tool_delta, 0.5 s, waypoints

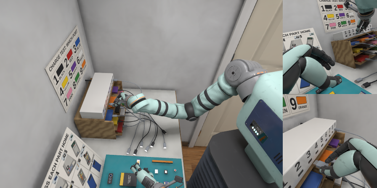R -135 680 605, -69 73 4, 6 0 100, 4, tips 14 28 105, 13 51 106, 5 37 56. L 2 733 297, -16 69 70, 84 47 -26, 26, tips 13 -20 104, 18 -58 105, 4 -58 105. Base. Camera 875, 0 71 70, 100 0 0

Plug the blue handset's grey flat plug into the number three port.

R506501505501503493496t501506498i501494498m500500500 L500500500500500500501t500500500i500500500m500500500 B500500500
